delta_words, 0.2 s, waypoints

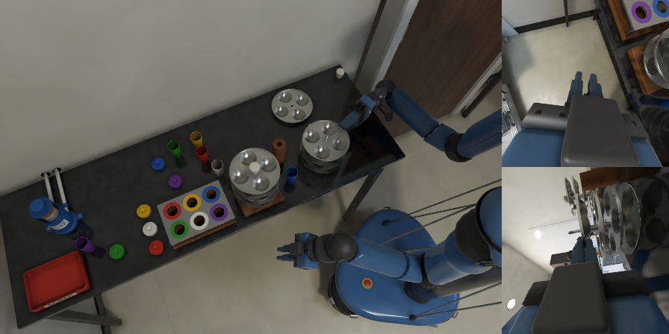R 288 1113 680, -75 2 -66, 1 100 1, 5. L 64 1135 245, -64 76 9, 9 -4 100, 14. Base. Camera 1234, -3 90 43, 100 3 0

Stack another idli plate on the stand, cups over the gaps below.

R right 1 down 3 near 1 tipaway 0 open 15 L right 0 B500500500
